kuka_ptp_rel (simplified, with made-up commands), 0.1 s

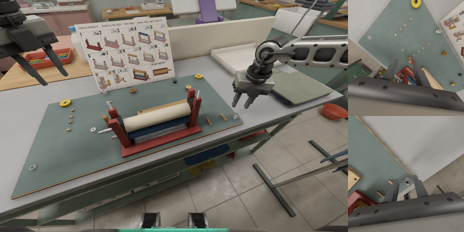R joints 104 49 -117 93 -81 74 -131, 478 -268 952, 0 0 -100, -15 -99 0, 38. L joints 107 64 -86 100 -79 107 -87, 421 330 1118, 0 0 -100, 82 -57 0, 43. Torso joints 441. Base. Head 0 50. Camera 117 0 1310, 64 0 -77, 0 -100 0

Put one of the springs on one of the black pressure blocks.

R: PTP_REL {A1 -0.75, A2 0.41, A3 -0.37, A4 1.08, A5 -0.97, A6 -0.95, A7 0.86}
R: GRIP(38.0)
L: PTP_REL {A1 -0.04, A2 -0.05, A3 -0.03, A4 -0.11, A5 -0.03, A6 -0.02, A7 -0.07}
